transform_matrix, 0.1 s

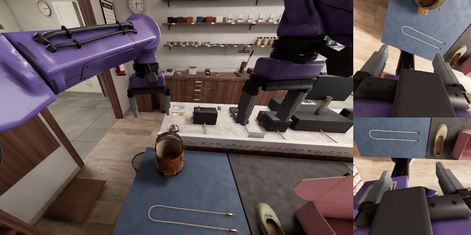R 349 -242 1406, 0 0 -100, 0 -100 0, 94. L 503 24 1349, 0 0 -100, 0 -100 0, 94. Base. Head -7 34. Camera 139 -12 1562, 83 -11 -55, -13 -99 0
right matrix: 1.000 0.000 0.000 0.349 0.000 -1.000 0.002 -0.242 0.000 -0.002 -1.000 1.406; gripper: 0.094
left matrix: 1.000 0.000 -0.001 0.503 0.000 -1.000 0.001 0.024 -0.001 -0.001 -1.000 1.349; gripper: 0.094
base: 0.000 0.000 0.000
head: -0.130 0.585

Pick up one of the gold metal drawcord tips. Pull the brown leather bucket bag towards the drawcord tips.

right matrix: 1.000 0.000 0.001 0.349 0.000 -1.000 0.001 -0.241 0.001 -0.001 -1.000 1.406
left matrix: 1.000 0.000 0.000 0.503 0.000 -1.000 0.001 0.025 0.000 -0.001 -1.000 1.349
base: 0.026 -0.001 -0.093
